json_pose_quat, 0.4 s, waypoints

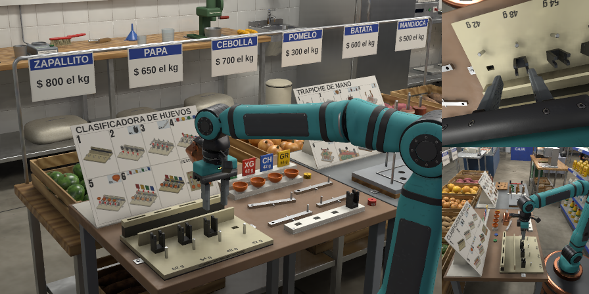R 491 235 109, 1 0 -100, -13 99 0, 46. Camera -842 872 767, 85 -42 -32, -44 -90 0
{"arm": {"position": [0.491, 0.235, 0.109], "rotation": [0.004, -0.067, 0.998, 0.001], "gripper": 0.046}}

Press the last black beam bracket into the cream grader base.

{"arm": {"position": [0.488, 0.129, 0.138], "rotation": [0.002, -0.067, 0.998, 0.000]}}
